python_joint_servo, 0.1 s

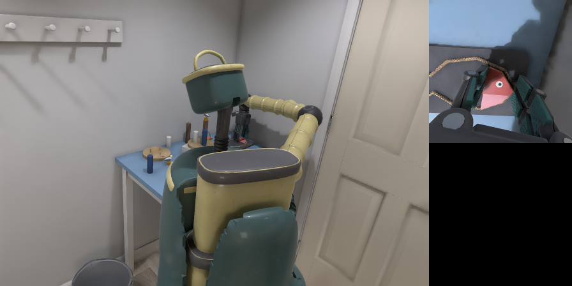R joints 120 51 52 74 111 82 2, 858 -513 39, 0 0 -100, 22 -97 0, 52. Torso joints 400. Base. Camera -700 355 736, 84 -37 -39, -37 -92 9
arm.servo_j([2.088, 0.884, 0.910, 1.286, 1.944, 1.433, 0.043])
arm.gripper.move(0.052)
torso.move(0.400)
base.move(0.000, 0.000, 0.000)

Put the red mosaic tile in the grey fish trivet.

arm.servo_j([2.084, 0.888, 0.909, 1.288, 1.941, 1.427, 0.042])
arm.gripper.move(0.041)
torso.move(0.399)
